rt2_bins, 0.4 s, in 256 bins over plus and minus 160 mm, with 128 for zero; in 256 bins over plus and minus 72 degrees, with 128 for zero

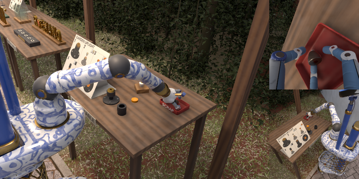R 729 -200 28, 70 -1 -71, -71 2 -70, 48, tips 0 -31 146, 28 15 146, -29 16 146. Base. Camera -229 -918 838, 56 64 -53, 76 -64 3

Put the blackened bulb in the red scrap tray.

0 127 129 129 128 128 128 155 128 125 128 130 130 128 126 130 129 128 128 128
